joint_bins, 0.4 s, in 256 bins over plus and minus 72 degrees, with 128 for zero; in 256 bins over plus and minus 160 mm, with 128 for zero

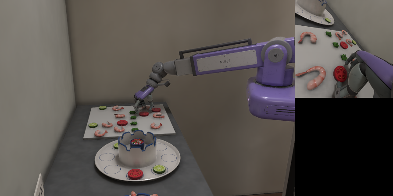R joints 12 77 66 36 -62 -73, 635 -16 29, 0 0 -100, 67 74 0, 35, tips 15 10 113, 15 85 114, 7 37 87, -9 31 78, -18 32 70. Torso joints 703. Base. Camera 244 1231 532, 27 -91 -31, -96 -28 -1

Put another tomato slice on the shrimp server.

128 126 130 129 129 127 97 128 128 128 128 128 128 128 128 128 128 128 128 128 128 128 128 128 128 128
